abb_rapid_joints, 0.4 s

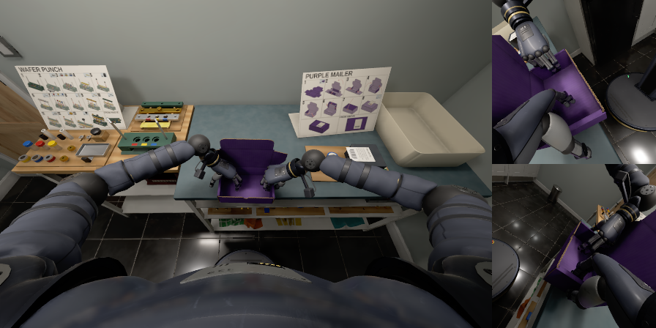R joints 45 47 -78 103 84 -44 -46, 411 -103 913, 2 4 -100, 5 100 5, 7, tips 13 33 124, 22 55 124, 6 55 123, -10 44 55, -22 42 51. L joints 49 34 -74 91 81 -67 -39, 421 89 909, -17 19 -97, 2 98 19, 91, tips 15 6 124, 24 -99 125, 5 -100 125, -10 -40 66, -21 -39 59. Torso joints 850. Base. Head 0 57. Camera 113 0 1548, 55 0 -84, 0 -100 0
T_ROB_R: MoveAbsJ [45.3,47.5,-77.6,102.7,83.6,-43.9,-45.6], vmax, fine, tool0;
T_ROB_R: g_MoveTo 7.2;
T_ROB_R: Set_thumb [13.4,33.2,124.4];
T_ROB_R: Set_index [22.4,55.4,123.5];
T_ROB_R: Set_middle [6.3,55.4,123.1];
T_ROB_R: Set_ring [-10.2,43.7,55.0];
T_ROB_R: Set_little [-21.7,42.0,51.0];
T_ROB_L: MoveAbsJ [48.7,34.3,-74.2,91.4,80.7,-66.9,-38.9], vmax, fine, tool0;
T_ROB_L: g_MoveTo 90.5;
T_ROB_L: Set_thumb [15.2,5.9,124.3];
T_ROB_L: Set_index [23.6,-99.3,125.1];
T_ROB_L: Set_middle [5.3,-99.9,125.5];
T_ROB_L: Set_ring [-9.8,-39.9,66.2];
T_ROB_L: Set_little [-21.0,-38.8,59.4];
Set_torso [849.7];
Set_base [0.0,0.0,0.0];
Set_head [-0.1,57.1];

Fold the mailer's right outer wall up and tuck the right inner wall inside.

T_ROB_R: MoveAbsJ [44.2,45.8,-77.9,98.7,85.8,-43.3,-48.9], vmax, fine, tool0;
T_ROB_R: g_MoveTo 0.0;
T_ROB_R: Set_thumb [16.1,46.3,120.3];
T_ROB_R: Set_index [22.2,55.5,123.9];
T_ROB_R: Set_middle [5.9,55.1,123.0];
T_ROB_R: Set_ring [-10.4,43.0,55.6];
T_ROB_R: Set_little [-21.0,41.5,51.7];
T_ROB_L: MoveAbsJ [49.0,32.5,-75.3,88.6,80.2,-68.2,-38.8], vmax, fine, tool0;
T_ROB_L: g_MoveTo 95.8;
T_ROB_L: Set_thumb [15.2,5.5,124.4];
T_ROB_L: Set_index [23.6,-99.4,125.0];
T_ROB_L: Set_middle [3.6,-114.7,123.5];
T_ROB_L: Set_ring [-9.9,-39.8,66.0];
T_ROB_L: Set_little [-20.7,-38.8,59.4];
Set_torso [847.9];
